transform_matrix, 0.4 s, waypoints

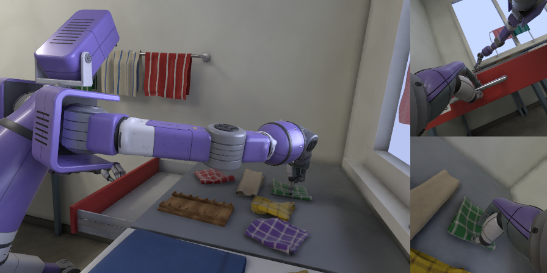R 669 -469 808, 0 0 -100, 96 28 0, 16, tips 15 25 124, 15 68 125, 6 43 75, -10 41 66. L 403 178 699, 5 -78 -62, -26 58 -77, 0, tips 14 -44 123, 21 -55 125, 4 -50 123, -13 -48 121. Base. Camera -189 -773 1157, 76 62 -21, 64 -76 6
right matrix: -0.280 0.960 -0.004 0.669 0.960 0.280 0.000 -0.469 0.001 -0.004 -1.000 0.808; gripper: 0.016; thumb: 0.015 0.025 0.124; index: 0.015 0.068 0.125; middle: 0.006 0.043 0.075; ring: -0.010 0.041 0.066
left matrix: -0.963 -0.264 0.054 0.403 -0.204 0.585 -0.785 0.178 0.175 -0.767 -0.617 0.699; gripper: 0.000; thumb: 0.014 -0.044 0.123; index: 0.021 -0.055 0.125; middle: 0.004 -0.050 0.123; ring: -0.013 -0.048 0.121
base: 0.000 0.000 0.000

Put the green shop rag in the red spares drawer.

right matrix: -0.280 0.960 -0.004 0.669 0.960 0.280 0.000 -0.469 0.001 -0.004 -1.000 0.798; gripper: 0.015; thumb: 0.015 0.025 0.125; index: 0.014 0.068 0.125
left matrix: -0.964 -0.262 0.054 0.403 -0.203 0.586 -0.784 0.179 0.173 -0.767 -0.618 0.700; thumb: 0.016 -0.061 0.115; index: 0.020 -0.047 0.122; middle: 0.004 -0.049 0.123
